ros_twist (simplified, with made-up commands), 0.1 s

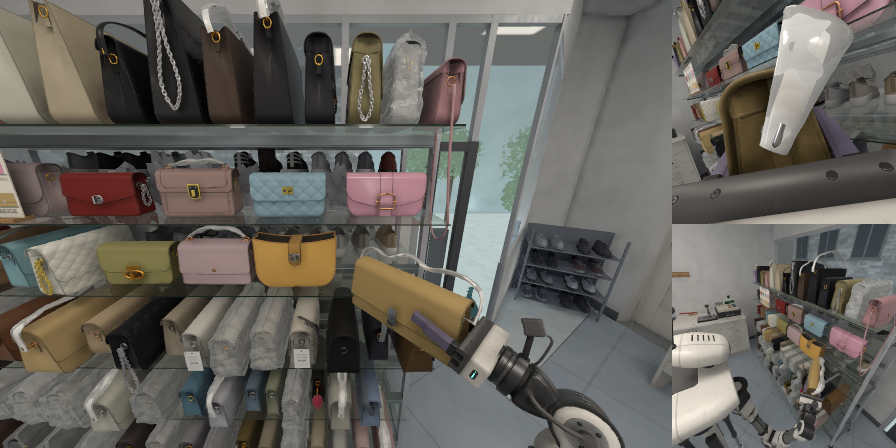R 634 -183 1207, 74 63 23, 65 -76 0, 65. Base. Head 0 17. Camera 263 0 1498, 96 0 -29, 0 -100 0

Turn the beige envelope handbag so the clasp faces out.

twist: {linear: {x: 0.074, y: -0.056, z: -0.001}, angular: {x: 0.01, y: -0.01, z: 0.66}}
gripper: {position: 0.055}
cmd_vel: {linear: {x: 0.000, y: 0.000}, angular: {z: 0.00}}
head: {pan: 0.00, tilt: 0.00}
